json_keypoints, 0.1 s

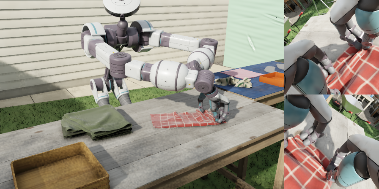R 916 139 827, 1 -1 -100, 11 99 -1, 0, tips 22 57 152, 30 74 153, 6 59 152. L 797 187 822, -5 -5 -100, -64 -77 7, 40, tips 21 -28 153, 30 -88 154, 6 -89 154. Base. Camera 1739 -795 1383, -81 48 -33, 51 86 -2
{"right": {"points": [914.7, 139.9, 946.7, 914.4, 129.1, 826.8, 916.6, 149.0, 826.6], "thumb": [22.0, 57.3, 152.0], "index": [29.9, 74.2, 153.4], "middle": [6.4, 58.6, 151.7]}, "left": {"points": [802.8, 193.6, 942.1, 778.1, 164.3, 824.4, 816.5, 210.6, 820.3], "thumb": [21.4, -27.8, 152.9], "index": [29.5, -87.8, 154.0], "middle": [5.8, -89.2, 154.2]}, "base": [0.0, 0.0, 0.000]}

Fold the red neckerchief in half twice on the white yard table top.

{"right": {"points": [915.3, 140.1, 946.1, 914.9, 129.4, 826.1, 917.1, 149.2, 826.0], "thumb": [24.8, 83.1, 139.2], "index": [29.2, 58.6, 147.8], "middle": [6.4, 53.6, 148.8]}, "left": {"points": [803.0, 193.8, 938.6, 776.3, 162.6, 821.3, 817.3, 212.0, 816.5], "thumb": [21.4, -26.1, 153.0], "index": [29.7, -91.1, 154.8], "middle": [5.8, -89.8, 154.2]}, "base": [0.1, 0.0, 0.000]}
